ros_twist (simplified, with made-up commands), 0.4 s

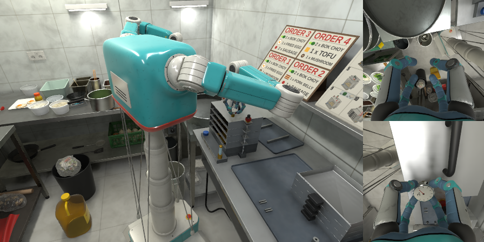R 362 -180 258, 1 1 -100, 33 -94 -1, 36, tips 0 -24 123, 24 0 123, 0 25 123, -25 0 123. L 359 324 321, 0 0 -100, 24 -97 0, 40, tips 0 26 123, 26 0 123, 0 -27 123, -27 0 123. Base. Camera -358 -780 746, 48 71 -52, 82 -57 -2

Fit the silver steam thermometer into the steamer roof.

right_twist: {linear: {x: -0.002, y: -0.003, z: -0.002}, angular: {x: 0.00, y: 0.00, z: 0.00}}
right_gripper: {position: 0.044}
right_thumb: {thumb_x: 0.000, thumb_y: -0.030, thumb_z: 0.008}
right_index: {index_x: 0.039, index_y: 0.001, index_z: 0.011}
right_middle: {middle_x: 0.001, middle_y: 0.039, middle_z: 0.011}
right_ring: {ring_x: -0.039, ring_y: 0.001, ring_z: 0.011}
left_twist: {linear: {x: 0.000, y: 0.000, z: 0.000}, angular: {x: 0.00, y: 0.00, z: 0.00}}
left_gripper: {position: 0.040}
left_thumb: {thumb_x: 0.000, thumb_y: 0.000, thumb_z: 0.000}
left_index: {index_x: 0.000, index_y: 0.000, index_z: 0.000}
left_middle: {middle_x: 0.000, middle_y: 0.000, middle_z: 0.000}
left_ring: {ring_x: 0.000, ring_y: 0.000, ring_z: 0.000}
cmd_vel: {linear: {x: 0.000, y: 0.000}, angular: {z: 0.000}}
